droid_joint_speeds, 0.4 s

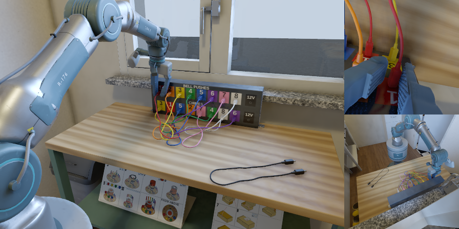R joints -20 51 57 9 64 -1, 722 284 114, 9 18 -98, -30 94 14, 21. Torso joints 67. Base. Camera -7 -451 460, 68 61 -40, 65 -76 -3

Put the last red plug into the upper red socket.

[0.08, -0.19, 0.21, 0.00, -0.04, -0.01, 0.62, 0.000, 0.000, 0.000, 0.000]
